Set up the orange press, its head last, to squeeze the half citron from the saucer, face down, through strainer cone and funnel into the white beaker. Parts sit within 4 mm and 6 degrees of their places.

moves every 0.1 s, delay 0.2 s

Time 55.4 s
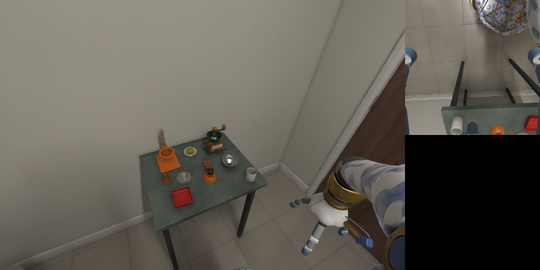C537 R585638314500600500401500516142t500418647i571541647m429541647e545535256 E509538

hold
B502500502
B507500508
B513499517
B520499526
B527499533
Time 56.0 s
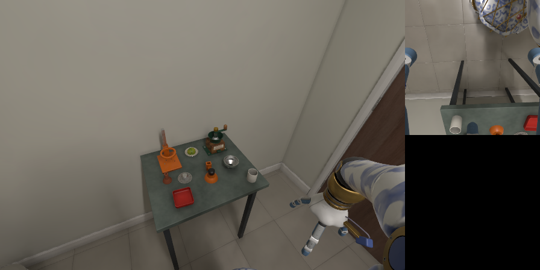C537 R585638314500600500401500516142t500418647i571541647m429541647e545535256 E509538

B532499539
B536499546
B540499551
B544499554
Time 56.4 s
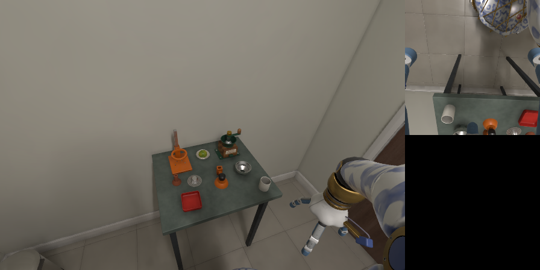C537 R585638314500600500401500516142t500418647i571541647m429541647e545535254 E509538

B546499557
B546499558
B546499559
B545499557
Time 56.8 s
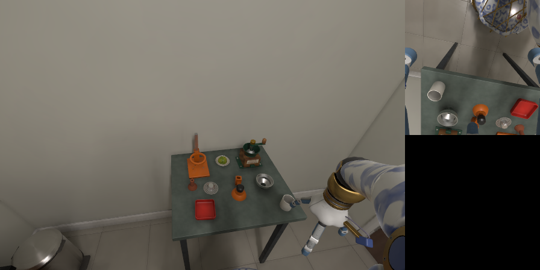C537 R585638314500600500401500516142t500418647i571541647m429541647e545535253 E509538

B544499555
B541499550
B537499545
B532499540
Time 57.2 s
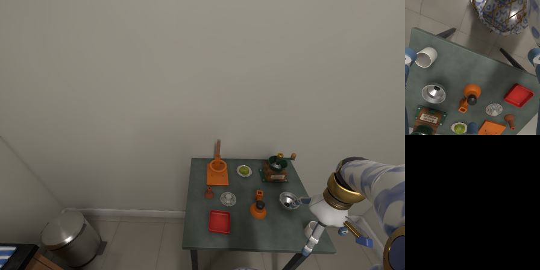C537 R585638314500600500401500516142t500418647i571541647m429541647e545535256 E509538

B527499534
B521499526
B514499518
B507499510
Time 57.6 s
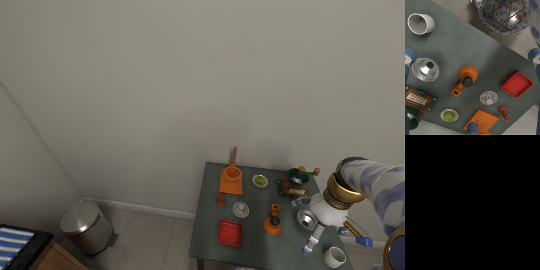C537 R585638314500600500401500516142t500418647i571541647m429541647e545535255 E509538

hold
hold
hold
hold
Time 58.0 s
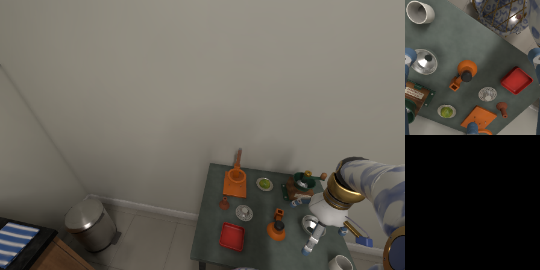C537 R585638314500600500401500516142t500418647i571541647m429541647e545535256 E509538

E498501
E481510
E452525
E419541
E398552
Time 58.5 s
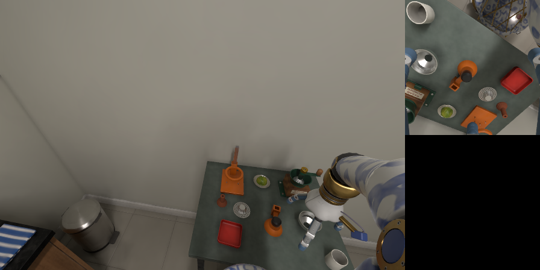C539 R582638317500600500401500512142t500418647i571541647m429541647e544535258 E507539

E396553
E415543
E447527
hold
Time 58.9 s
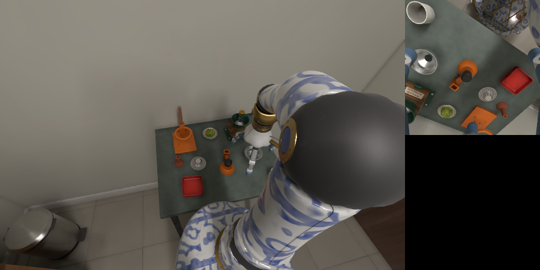C551 R540634344500600500404500471142t500418647i571541647m429541647e529531275 E483551

hold
hold
hold
hold
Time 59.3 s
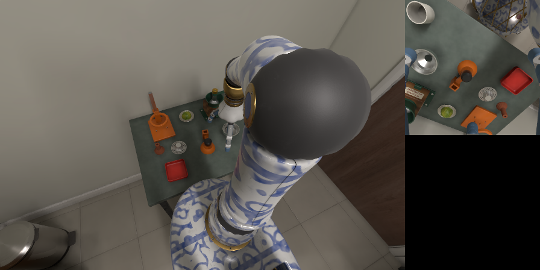C555 R524633349500600500409500458142t500418647i571541647m429541647e523529279 E476555

hold
R503503501t500503500i497499500m503498500
R506506501501500500500t500509500i493496500m507496500
R510509502502499500500t500512500i490494500m510494500
R513512502503499500500t500510500i491494500m509495500
R516516503504499500500t500508500i491495500m509495500
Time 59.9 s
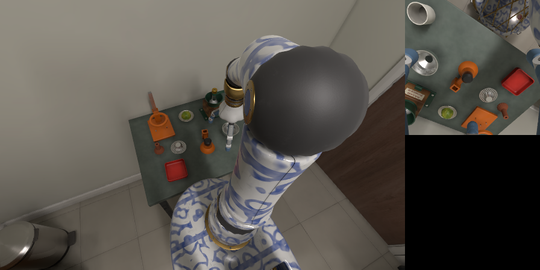C555 R526634350500600500409500458140t500422647i567539647m433539647e523529280 E476555

R518518503505498500500t500506500i491495500m509495500
R520518504506498500500t500505500i491495500m509495500
R520519503506498500500t500505500i491495500m509495500
R520520503507497499500t500507500i491495500m509495500
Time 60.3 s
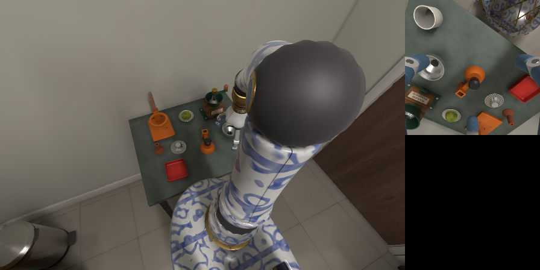C555 R532641351499600506410502456114t500434647i556532647m444532647e524530283 E476555

R520520504507497499500t500508500i491494500m509494500
R521520503507498500500t500508500i491495500m509495500
R521519504507498500500t500508500i496498500m504498500
R520519503507498499500t500508500i497498500m503498500
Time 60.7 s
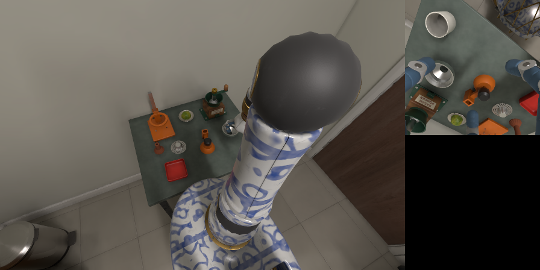C555 R541650353499599515412506453093t500442647i545526647m455526647e526530288 E476555

R519519503507498499500t500508500
R517517502506498499500t500504499i489494498m511494498
R515514502504498499500i499500500m501500500
R513513502504498499500t500501500i501501500m499501500
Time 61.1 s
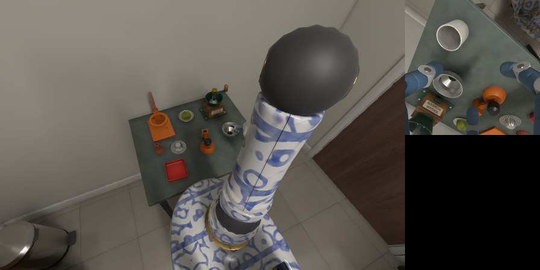C555 R550658355498597525413511451078t500452647i540523647m460523647e531532295 E476555

R515514503505498500500
R518516503505499500500
R517516503505499500500
R514514503504499500500
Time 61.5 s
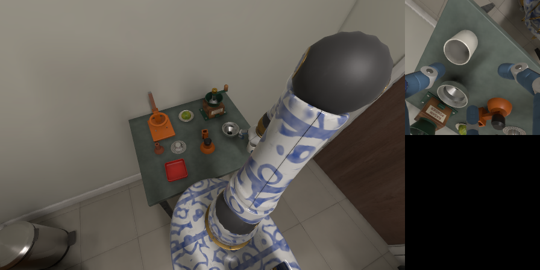C555 R556665356498595531415515449074t500454647i538522647m461522647e545535297 E476555

R511510502503499500500
R508508502
R505505501501500499500
hold
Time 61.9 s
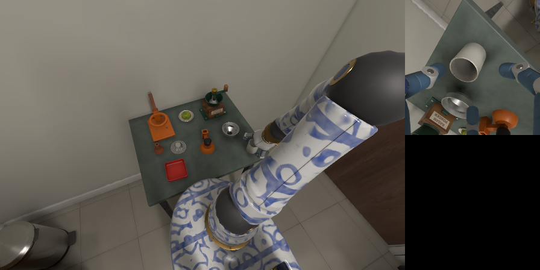C555 R562670357498593536416518449075t500454647i539523647m461523647e559540297 E476555

R500500499
hold
hold
R499502506
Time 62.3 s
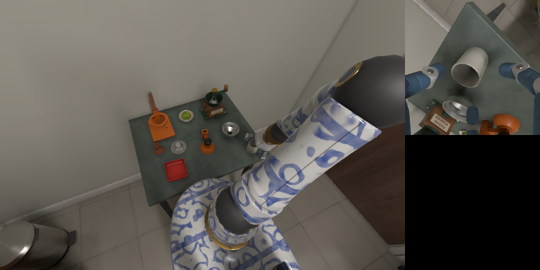C555 R564672358498593537416519449075t500454647i539523647m461523647e561542297 E476555

R499506512t500502500i499499500m501499500
R499515514t500501500
R499523513t500505499i494496499m506496499e511517526
R499525508t500504500i497498500m503498500e511517525
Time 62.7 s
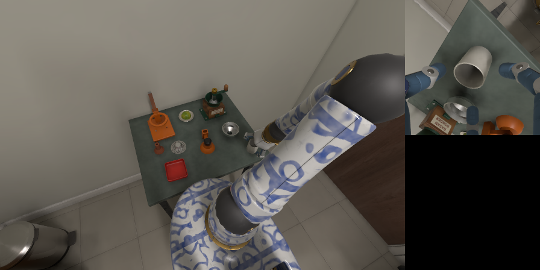C555 R564673360498593537416519449075t500455647i539523647m461523647e561543300 E476555

R500523503t500504499i496498499m504498499e509516520
R500518500t500501500i499500500m501500500e506512515
R500512500t500505500i496498500m504498500e503509511
R500506500e501505506
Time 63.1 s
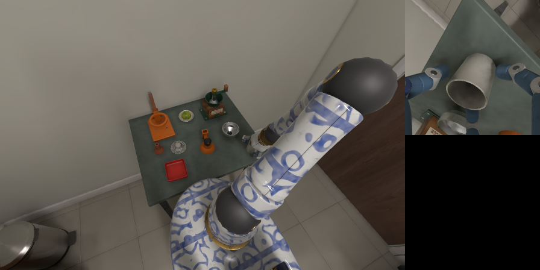C555 R563685364498593537416519449065t500460646i535520646m465520646e566550310 E476555

R500502500i496498500m504498500e500502502
Rt500501500i498499500m502499500e500500501
Rt500505499i493496499m507496499
Rt500503500i498498500m502498500
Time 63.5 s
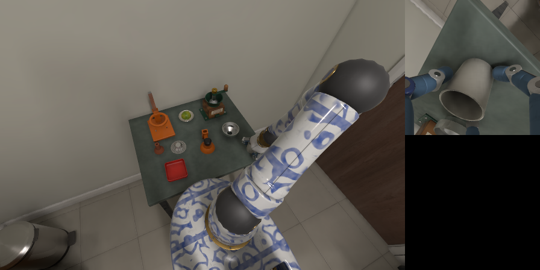C555 R563687364498593537416519449057t500464646i532518646m468518646e567553313 E476555

R500500500t500504500i497498500m503498500
Rt500502500i498499500m503498500
Rt500506499i492495498m508495498
Rt500510497i487492495m514492495
R500494500500500501500i487492495
R499486500t500510497i488493496
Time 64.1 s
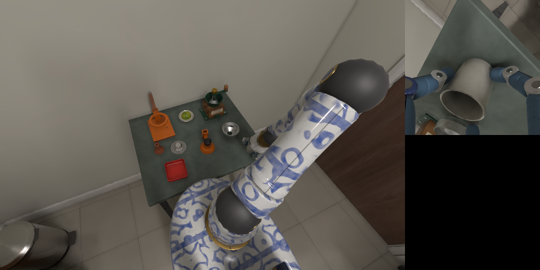C555 R563687364498593537416519449050t500466647i528516646m472516646e567553314 E476555

R491481501i488494496
R480478502500499500500
R469474502500498500500m512492496
R461470502500497500500
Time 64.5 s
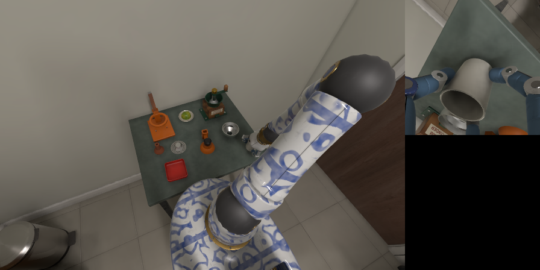C555 R560681364498593537416519449049t500467646i528516646m473516646e564549310 E476555

R455471503500496500500
R453474504499495500500
R452478505499495501500
R450481504500495501500
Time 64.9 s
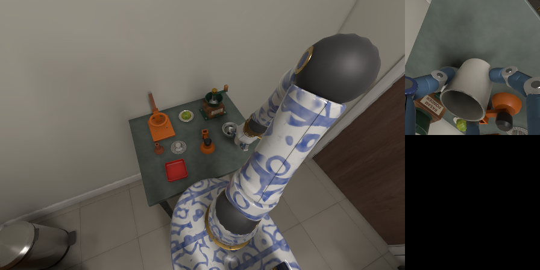C555 R543669365497593537419519445049t500467646i527516646m472516646e548539306 E476555

R449486504500494501500
R447491505500494501500
R446498506500494500500
R446502506500494500500
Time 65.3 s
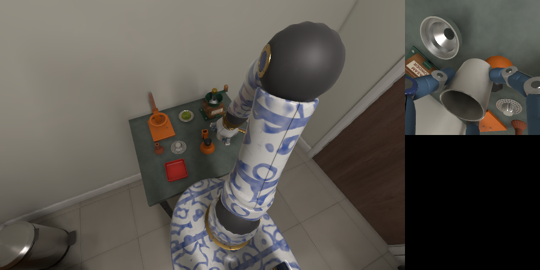C555 R521661367493593536423518438049t500467646i527516646m472516646e532534302 E476555

R445506505500494501500
R446509504500494501500
R446512505500494500500
R447514504500494500500
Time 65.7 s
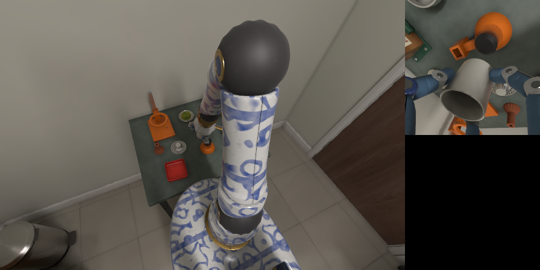C555 R498663369490593536429518432049t500467646i527516646m472516646e517535305 E476555

R448515504501494501500
R449516504501495501500
R449517504500496500500
R451517504500496500500
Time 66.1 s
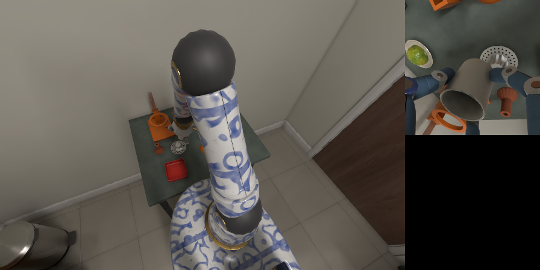C555 R475669372487593535435518427049t500467646i527516646m472516646e501540311 E476555

R461515503501497501500
R471511503
R483505502
hold
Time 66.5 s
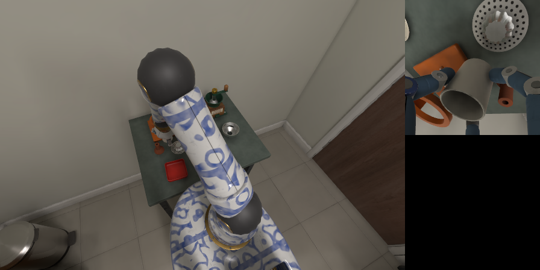C555 R457676373486593534438519424049t500467646i527516646m472516646e486548314 E476555

hold
hold
hold
R500506506
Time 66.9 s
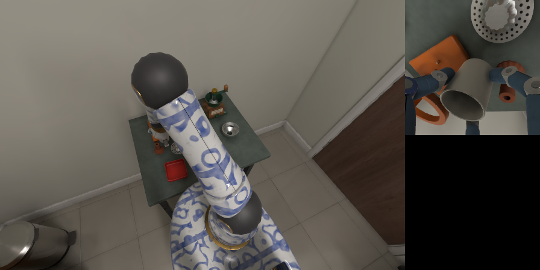C555 R453677374485593535438519424049t500467646i527516646m472516646e482550314 E476555

R499512512500499500500
R496513516m511491496
R494510516
R495508513
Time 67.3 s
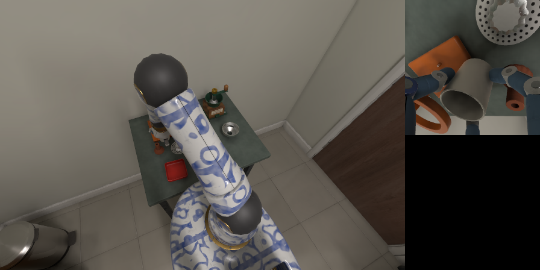C555 R452681377485593535439519423049t500467646i527516646m472516646e482552317 E476555

R497506510500500500500t500508498i491495497m509494497
R498503505t500503499i497498499m503498499
R499500501500500500500t500499500i501500500m500501500
Rt500499500i501501500m499501500
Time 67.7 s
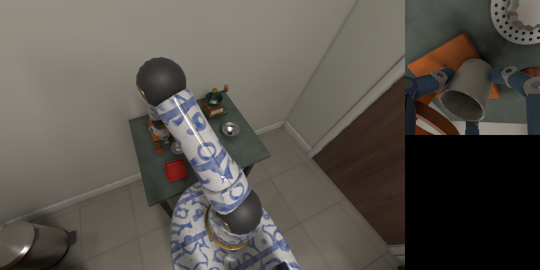C555 R450684382485593534439519423049t500467646i527516646m472516646e481557322 E476555

R500500500t500498500i502501500m499501500
Rt500498500i502501500m498501500
Rt500494500i505503500m495503500
Rt500493500i507504500m493504500
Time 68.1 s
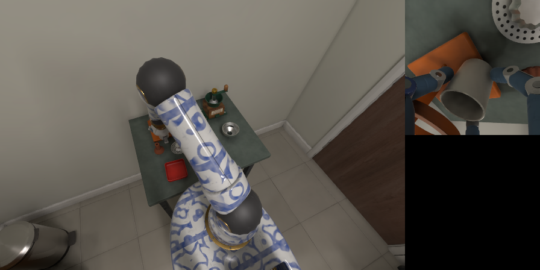C555 R450684382485593534439519423053t500465646i529517646m470517646e480557322 E476555

hold
Ri504502500
hold
hold
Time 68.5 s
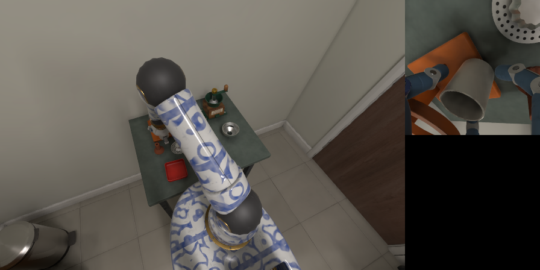C555 R450684382485593534439519423067t500458646i535520646m464521646e480557322 E476555

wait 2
R499498502t500494500i505503500m495503500
R499496504501500500500t500489500i510506500m490506500
R498496505502500501500t500484500i514508500m486508500
R498496505t500485500i514508500m486508500
R498496505501500500500
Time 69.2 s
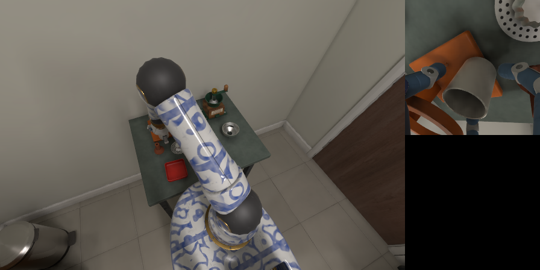C555 R450683383485593535439519423078t500452647i540523646m459523646e480557322 E476555

R498496505501500500500t500495500
R498496504502500501500
R498496505
R498497506
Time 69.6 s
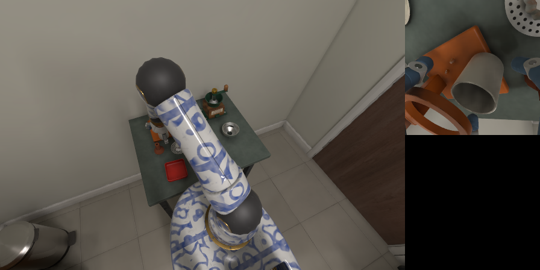C555 R449682385484592536439520424107t500438647i553530646m447531647e480557322 E476555

R497498508
R496499510
R495499512501500500500
R495499512502500501500
